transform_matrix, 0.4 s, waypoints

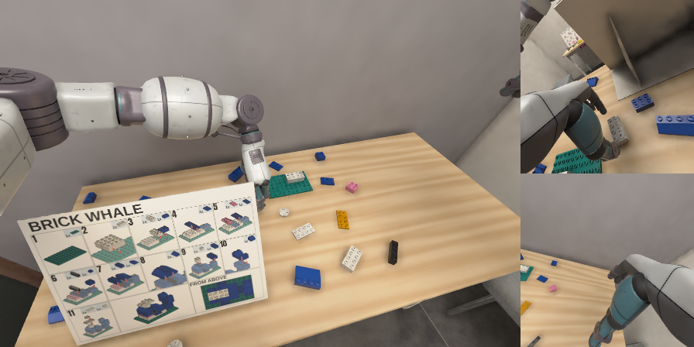R 655 -397 404, 0 0 -100, 100 0 0, 119, tips 21 -14 152, 30 130 154, 6 130 155. L 644 111 54, 1 0 -100, 83 56 0, 47, tips 21 -12 153, 21 -104 155, 9 -55 93. Base. Head 11 46. Camera 226 15 595, 68 13 -72, 19 -98 0
right matrix: 0.000 1.000 0.001 0.655 1.000 0.000 0.000 -0.397 0.000 0.001 -1.000 0.404; gripper: 0.119; thumb: 0.021 -0.014 0.152; index: 0.030 0.130 0.154; middle: 0.006 0.130 0.155
left matrix: -0.562 0.827 0.006 0.644 0.827 0.562 -0.001 0.111 -0.004 0.004 -1.000 0.054; gripper: 0.047; thumb: 0.021 -0.012 0.153; index: 0.021 -0.104 0.155; middle: 0.009 -0.055 0.093
base: 0.000 0.000 0.000
head: 0.189 0.807

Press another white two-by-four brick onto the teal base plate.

left matrix: -0.561 0.827 0.007 0.641 0.827 0.562 -0.009 0.114 -0.011 0.001 -1.000 0.049
head: 0.186 0.808
